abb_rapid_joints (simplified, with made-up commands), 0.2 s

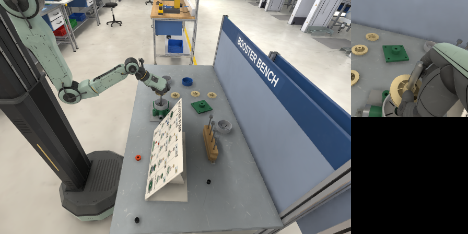R joints -14 -3 118 -3 -73 36, 562 145 174, 11 34 -93, 96 -27 2, 6, tips 24 37 128, 24 72 130, 8 54 76, -13 52 67. Torso joints 781. Base. Camera 566 -767 808, 8 73 -68, 100 -6 4
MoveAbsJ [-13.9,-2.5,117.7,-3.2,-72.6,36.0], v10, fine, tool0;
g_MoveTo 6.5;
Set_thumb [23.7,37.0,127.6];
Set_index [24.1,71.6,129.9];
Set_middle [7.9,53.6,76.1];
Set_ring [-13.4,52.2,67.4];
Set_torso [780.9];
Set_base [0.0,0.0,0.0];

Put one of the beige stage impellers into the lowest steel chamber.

MoveAbsJ [-14.0,-3.6,112.5,-3.6,-66.8,36.5], v200, fine, tool0;
g_MoveTo 0.0;
Set_thumb [24.1,46.2,124.6];
Set_index [25.7,61.9,125.8];
Set_middle [7.9,53.6,76.0];
Set_ring [-13.4,52.3,67.4];
